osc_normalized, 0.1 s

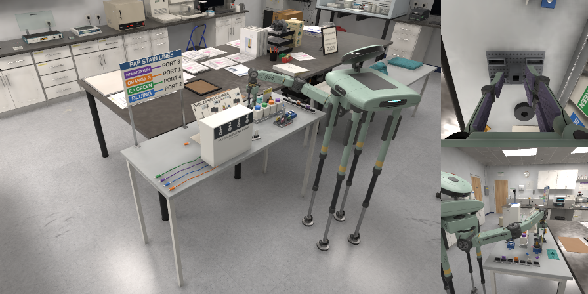R 570 562 952, 0 0 -100, -84 -55 0, 37. Base. Camera -1585 1237 2023, 82 -16 -55, -20 -98 -1

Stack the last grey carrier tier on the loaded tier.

[0.000, -0.003, -0.026, 0.000, 0.000, 0.000, 0.38, 0.000, 0.000, 0.000]
